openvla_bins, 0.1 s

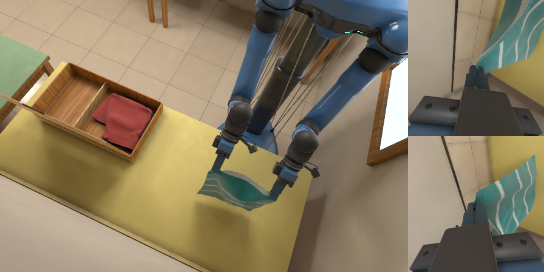R 45 116 929, -35 85 39, 23 -32 92, 5. L 249 207 912, -35 85 40, 23 -33 92, 3. Base. Camera 1403, 9 -38 -92

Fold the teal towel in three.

128 131 135 128 128 128 0 128 131 135 128 128 128 0 128 128 128
